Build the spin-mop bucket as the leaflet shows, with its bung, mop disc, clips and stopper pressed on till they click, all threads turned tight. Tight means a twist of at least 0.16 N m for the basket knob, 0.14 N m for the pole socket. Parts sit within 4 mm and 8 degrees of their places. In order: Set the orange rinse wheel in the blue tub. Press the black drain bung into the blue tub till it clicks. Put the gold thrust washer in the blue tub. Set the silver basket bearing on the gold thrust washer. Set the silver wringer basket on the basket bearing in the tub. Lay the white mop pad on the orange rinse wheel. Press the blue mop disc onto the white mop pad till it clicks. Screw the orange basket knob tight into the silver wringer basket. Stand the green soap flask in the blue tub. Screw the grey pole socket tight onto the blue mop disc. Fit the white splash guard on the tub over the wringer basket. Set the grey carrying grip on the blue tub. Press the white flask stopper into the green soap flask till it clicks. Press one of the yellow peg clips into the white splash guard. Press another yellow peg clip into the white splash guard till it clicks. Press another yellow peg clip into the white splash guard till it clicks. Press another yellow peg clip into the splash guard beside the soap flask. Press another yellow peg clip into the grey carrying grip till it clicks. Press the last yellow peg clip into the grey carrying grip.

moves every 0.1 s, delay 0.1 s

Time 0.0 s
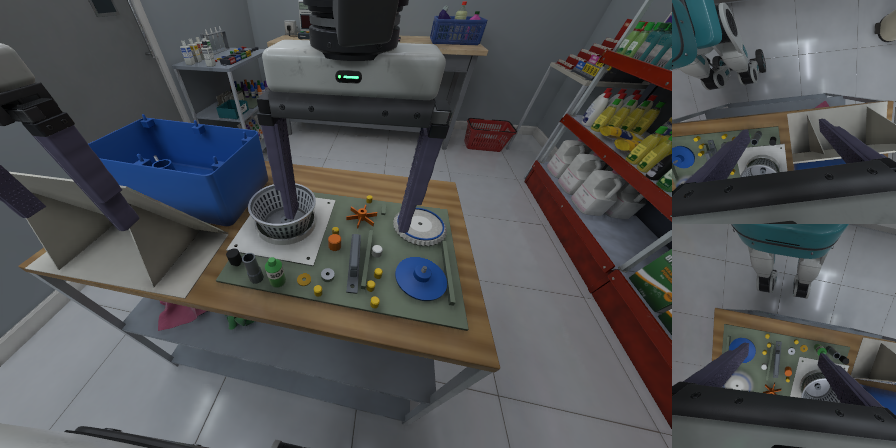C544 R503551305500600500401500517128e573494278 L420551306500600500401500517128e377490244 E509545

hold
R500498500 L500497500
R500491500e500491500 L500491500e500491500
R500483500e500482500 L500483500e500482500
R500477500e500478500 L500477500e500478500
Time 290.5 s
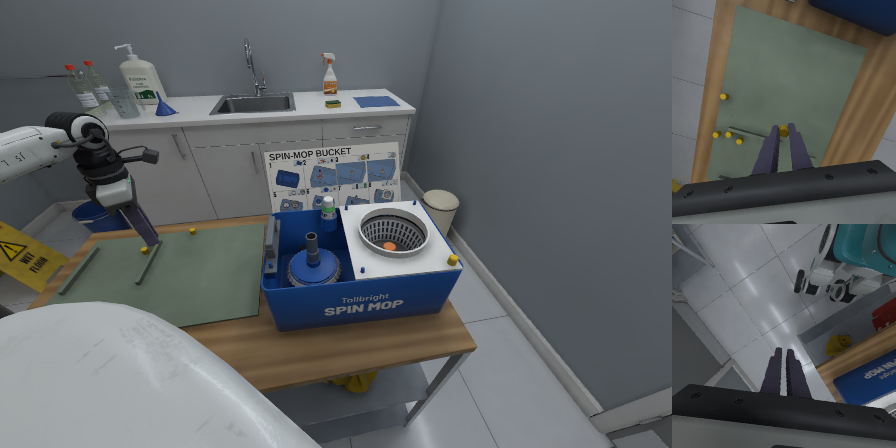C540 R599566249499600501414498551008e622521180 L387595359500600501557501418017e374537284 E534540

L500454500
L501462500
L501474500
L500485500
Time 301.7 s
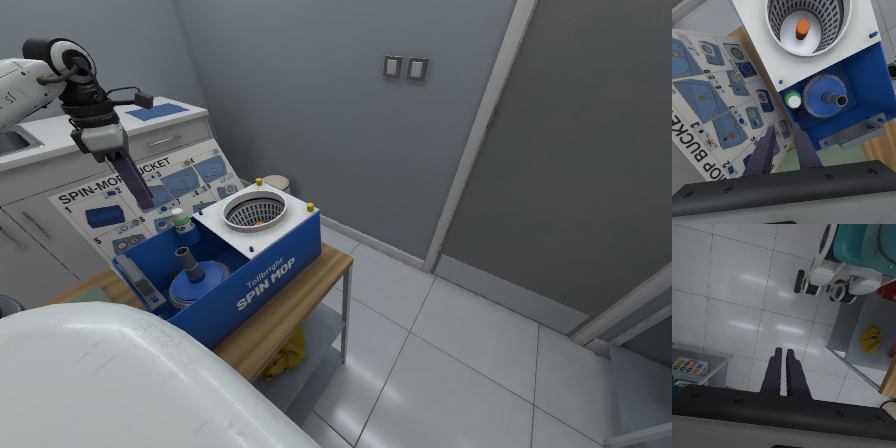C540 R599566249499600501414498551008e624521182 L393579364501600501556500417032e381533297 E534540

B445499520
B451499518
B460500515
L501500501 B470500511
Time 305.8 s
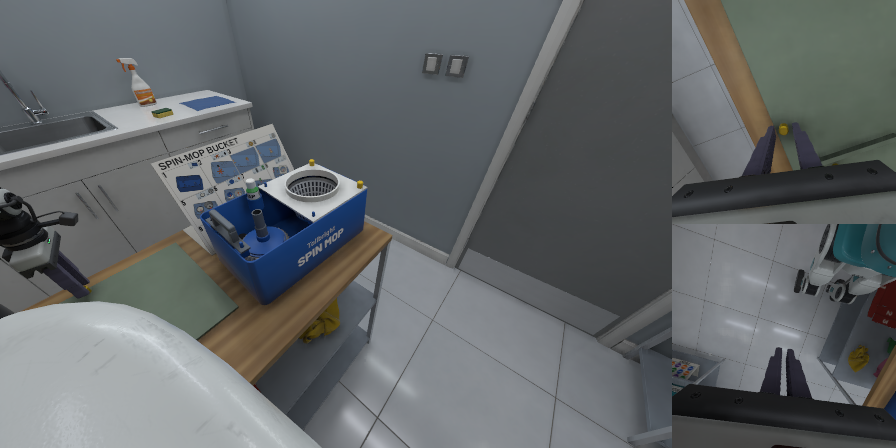C540 R599565249498600501414498551008e622521180 L335636344500600500560500420032e376540287 E534540

L500504500
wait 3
L500500500500500500476
hold
hold
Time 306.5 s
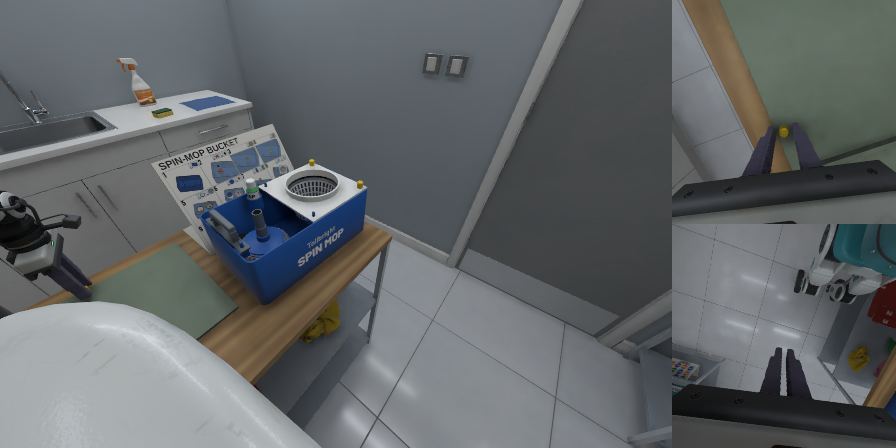C540 R599565249498600501414498551008e622521180 L335637344500600500560500420032e376541287 E534540

hold
hold
hold
L500498500
L502493500
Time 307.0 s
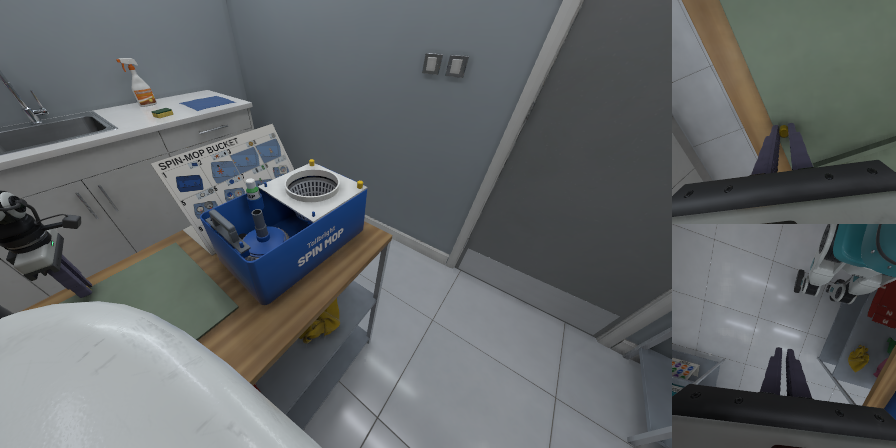C540 R599565249499600501414498551008e622521180 L335636344500600500560500420016e376541287 E534540

L508485501
L518478503
L528473505
L537471507e495488481
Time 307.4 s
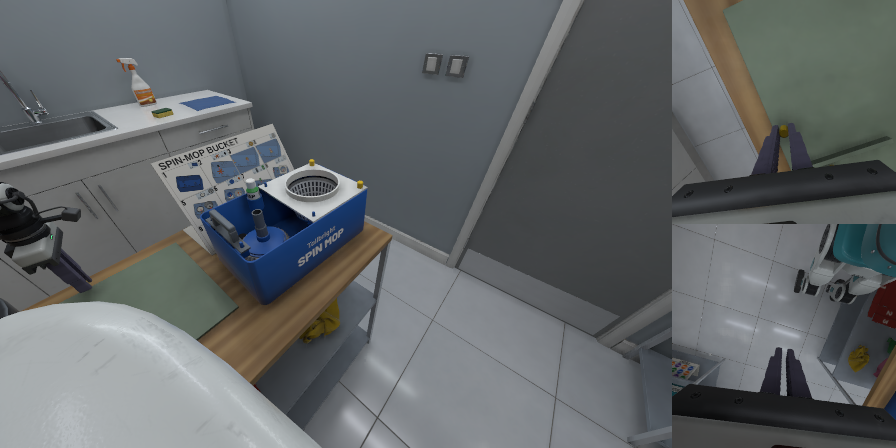C540 R599565249499600501414498551008e622521180 L341629345500600500560500420016e373535281 E534540

L543471508e496492486
L545472509
L544472509
L544472508
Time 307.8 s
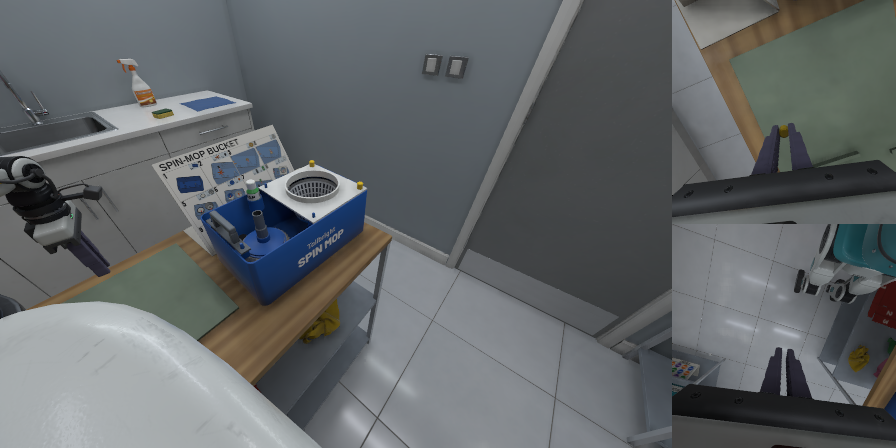C540 R599566249499600501414498551008e622521180 L360617349499600501560501420016e372532276 E534540

L545472508
L545472508
L545472509e502503509
L544472509
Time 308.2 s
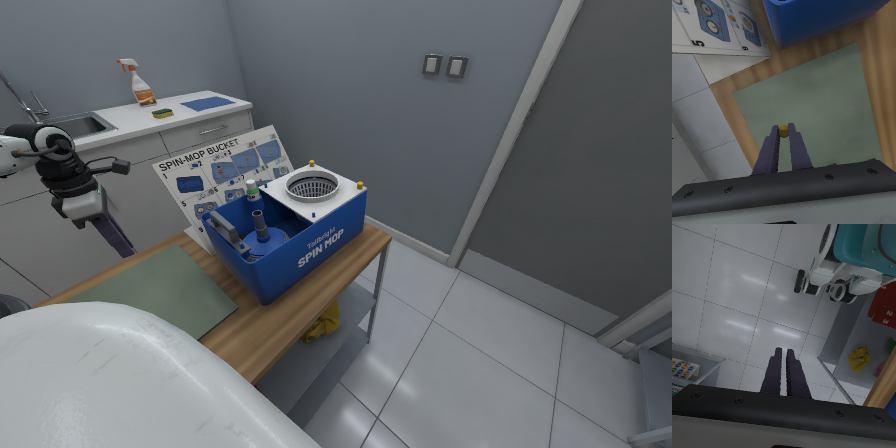C540 R599566249499600501414498551008e622521180 L379604352500600500560501420016e373531278 E534540

L544472509
L544473508
L544472508
L544472509
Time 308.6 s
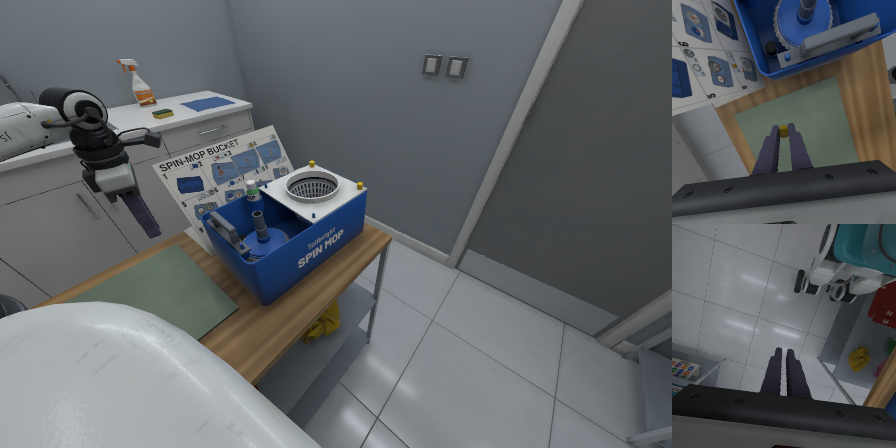C540 R599567249499600501414498551008e622521180 L399591356500600500560500420016e376532287 E534540

L545474509
L546477509
L548482509
L549489510
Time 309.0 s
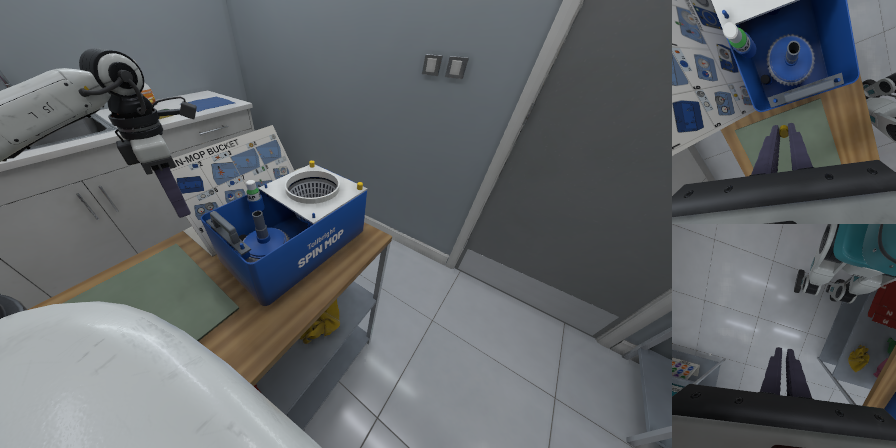C540 R599566249499600501414498551008e622521180 L420580360500600500560500420016e383535301 E534540

L550496510
L551501510
L552503510
L552504511
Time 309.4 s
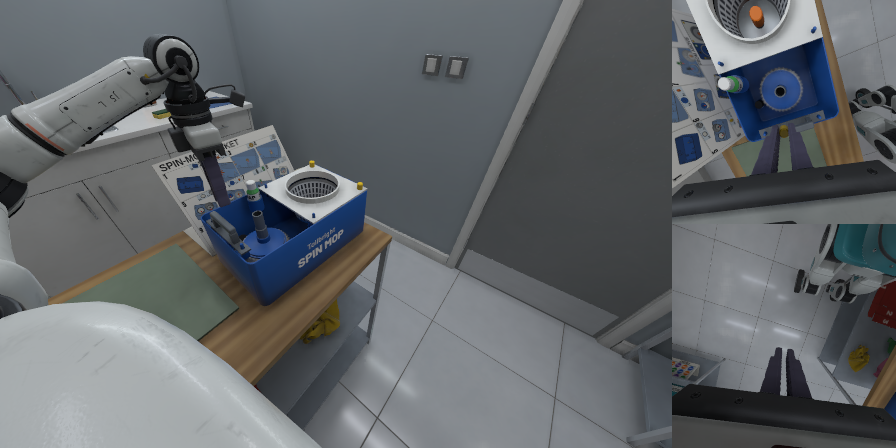C540 R599566249499600501414498551008e622521180 L445579365500600500560500420016e395538315 E534540

L552504511
L552505510
L551505509
Re500501500 L548505509e534495518
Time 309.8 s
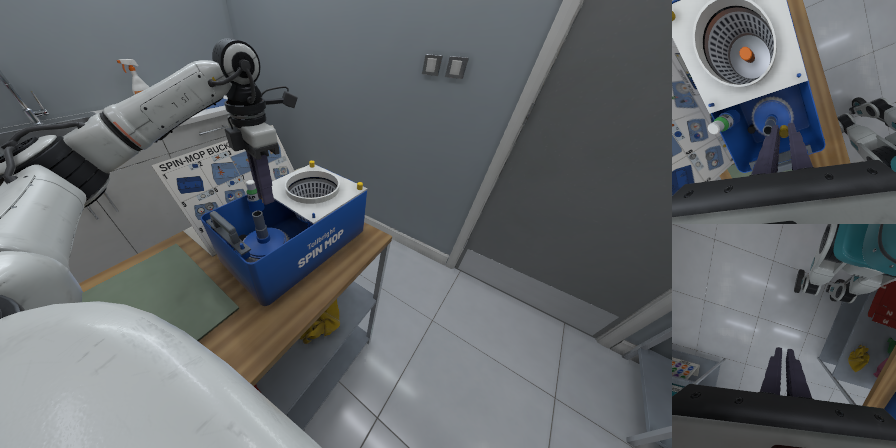C540 R599566249499600501414498551008e622521180 L465581369500600500560500420016e412540327 E534540

L542504509e530492514
L534502507
L525502505
L516502503
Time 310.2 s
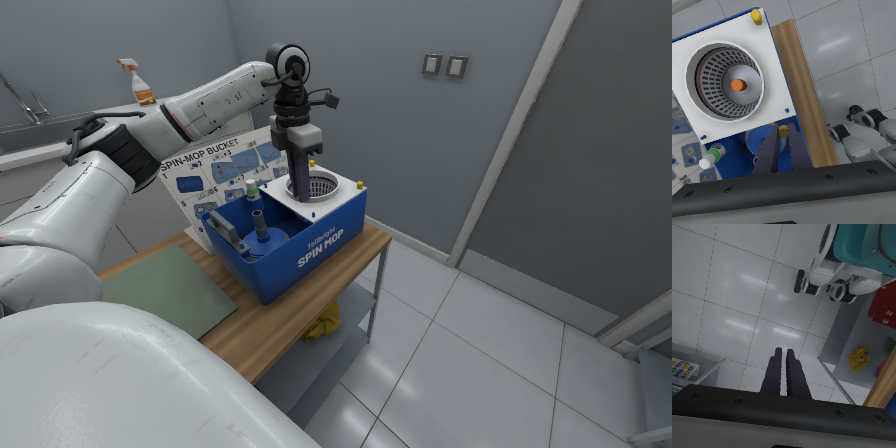C540 R599566249499600501414498551008e622521180 L483582372500600500560500420016e425538332 E534540

L508501502
hold
L500500500500500499500
hold
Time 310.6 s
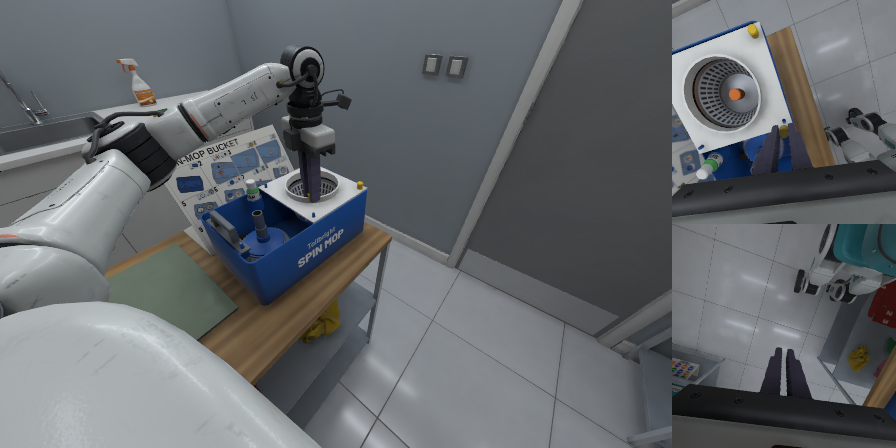C540 R599566249499600501414498551008e622521180 L486582373500600500560500420016e426538333 E534540

hold
hold
L501504500
L501509500
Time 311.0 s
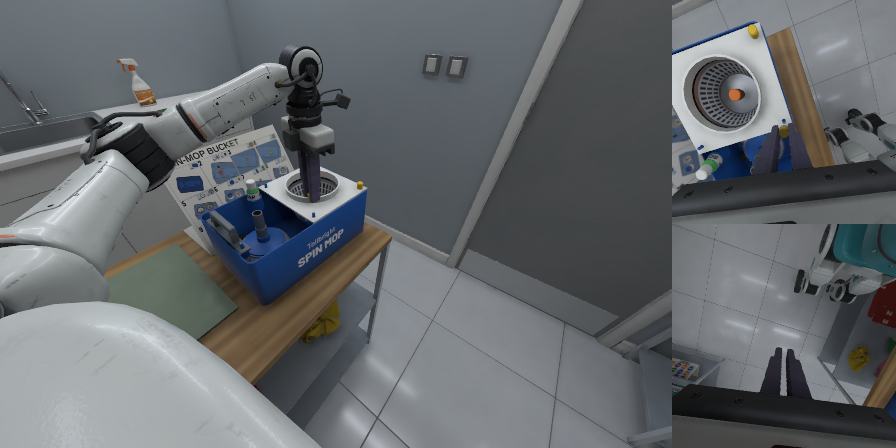C540 R599566249498600501414498551008e622521180 L486582373501600500560500420016e426538333 E534540

L501516500
L500520500
L500519500
L500517500
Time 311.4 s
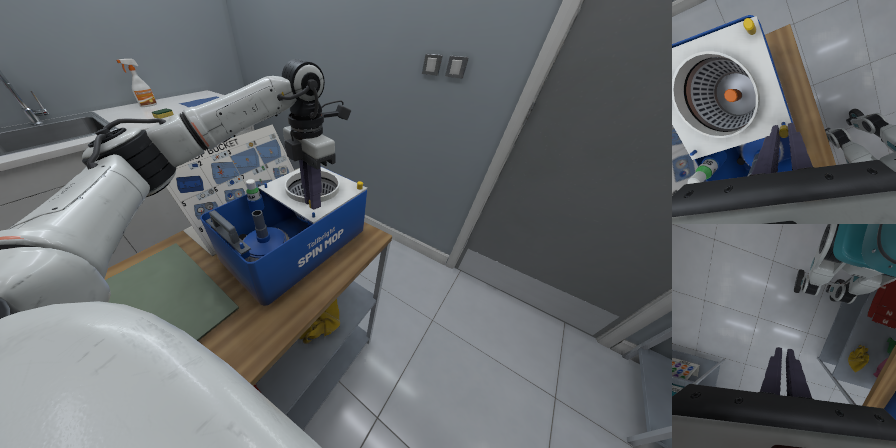C540 R599566249498600501414498551008e622521180 L486589373501600500560500420016e425541332 E534540

L500514500
L500513500
L500513500
L500512500
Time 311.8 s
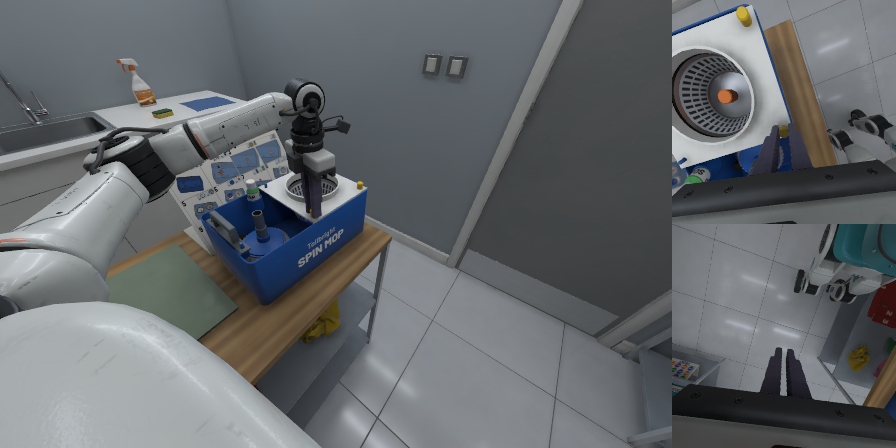C540 R599566249498600501414498551008e622521180 L486595373501600500560500420016e424543332 E534540

L500516500
L500519500499500501500
L500519500
hold
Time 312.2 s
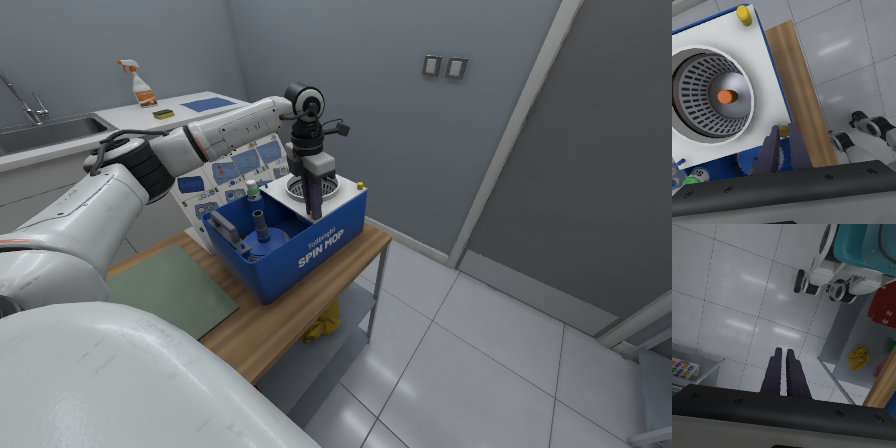C540 R599566249499600501414498551008e622521181 L486596374501600502560501420016e424543333 E534540

L500514499
L500509499
L500504499
L500499499
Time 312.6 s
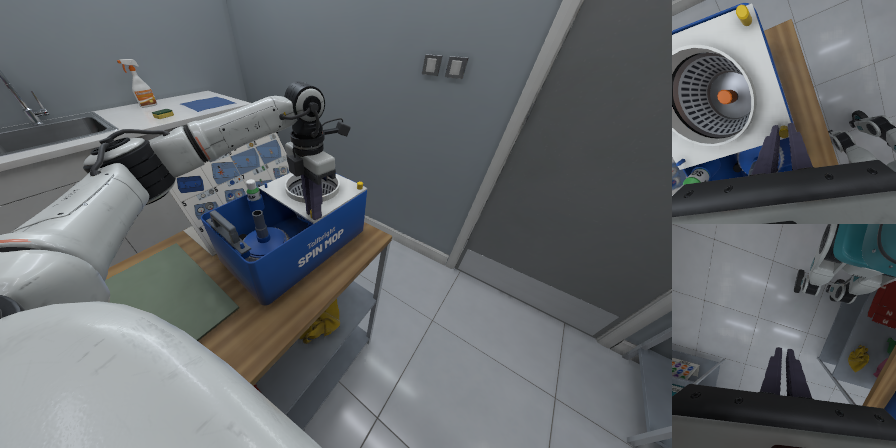C540 R599566249498600501414498551008e622521180 L486595373501600501560500420016e424543332 E534540

L500498499
hold
hold
L500500499500500500500
hold
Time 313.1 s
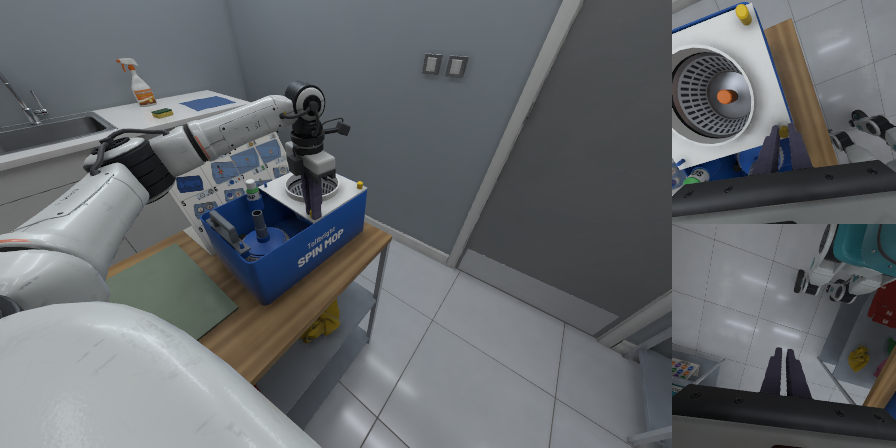C540 R599566249498600501414498551008e622521180 L486595373500600501560500420016e424543332 E534540

hold
hold
L500500500500500500500
hold
hold
hold
L500500500500500500516
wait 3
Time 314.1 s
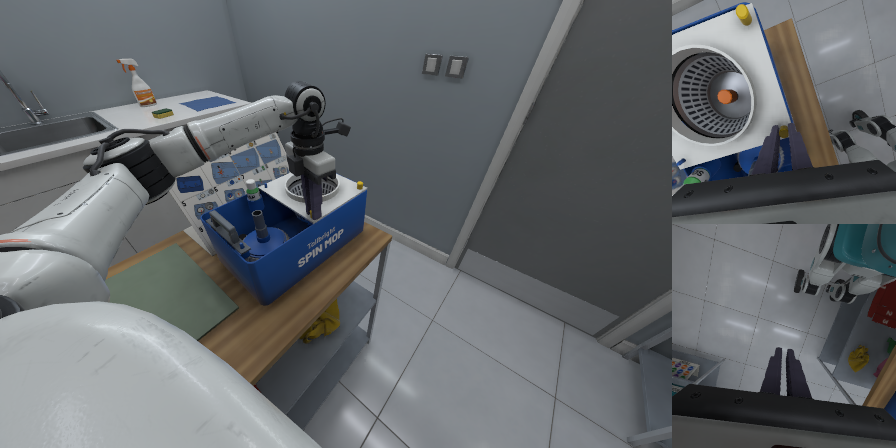C540 R599566249498600501414498551008e622521180 L486596373500600501560501420016e424543332 E534540

hold
hold
L500499500
L500493500
L499486499499500500500
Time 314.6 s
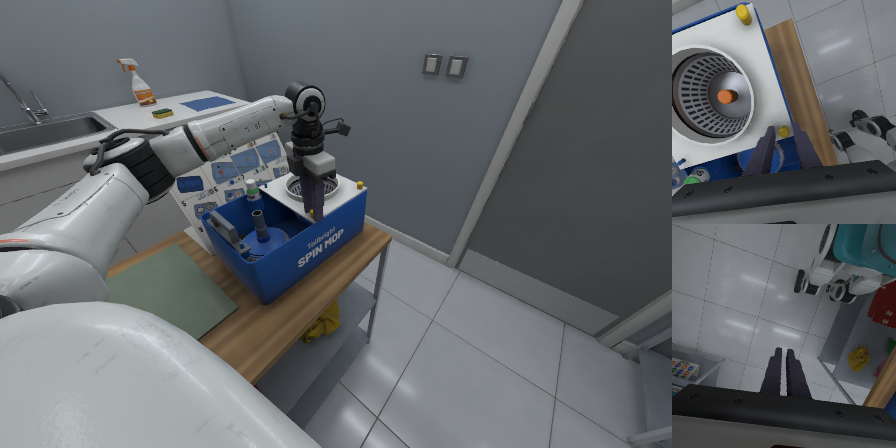C540 R599566249499600501414498551008e622521180 L486595373500600501560501420032e424542332 E534540

L494480497
L487478495500499500500
L477481491500497500500
L470485487500496500500
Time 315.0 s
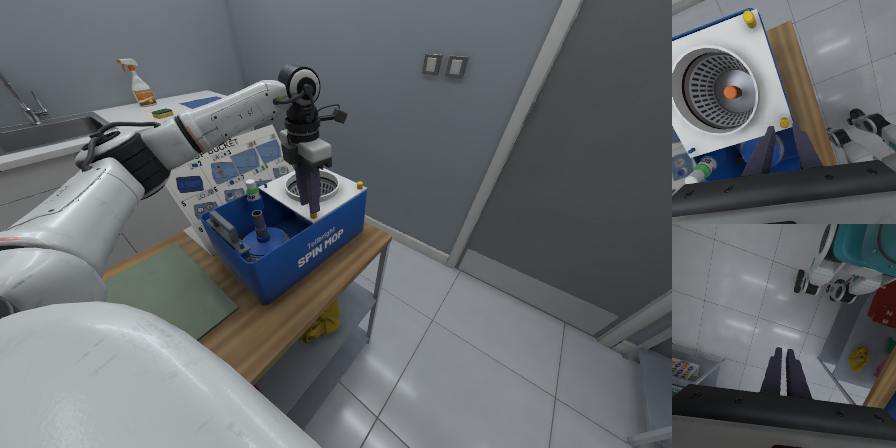C540 R599566249498600501414498551008e622521180 L482586371501600501561500421032e420540331 E534540

L461490484500496500500
L456492482499496500500
L453493480499495500500
L452493480499495501500
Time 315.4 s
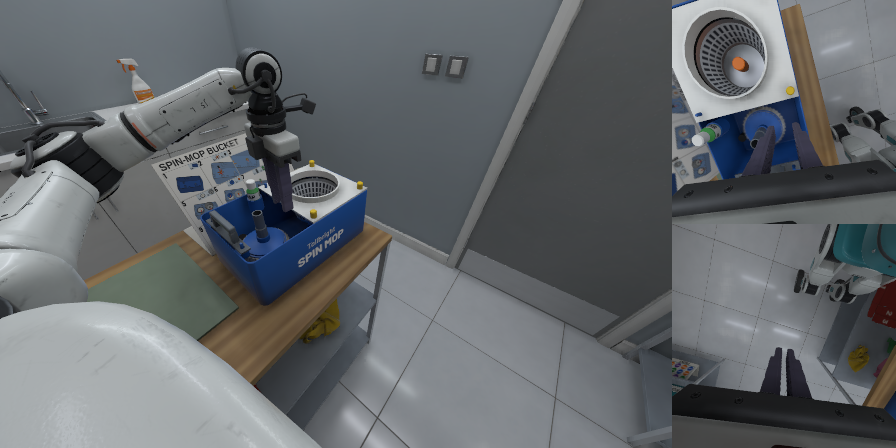C540 R599566249498600501414498551008e622521180 L464582364501600501566500425032e403538321 E534540

L451494480499495501500
L451496480499495500500
L452499480500495500500
L452503480499495500500
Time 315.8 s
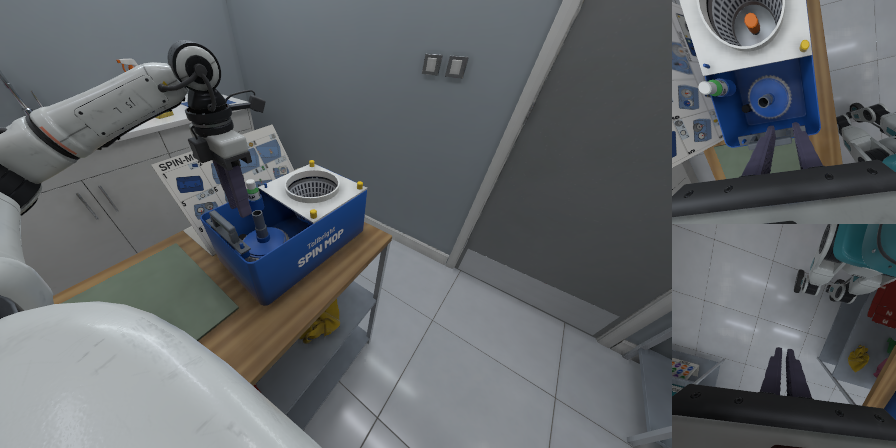C540 R599566249498600501414498551008e622521180 L440580354501600501573500432032e386536306 E534540

L453509480499495500500
L453514481499495501500e475495455
L454517481500495501500e481496457
L456520482500496500500e484495456
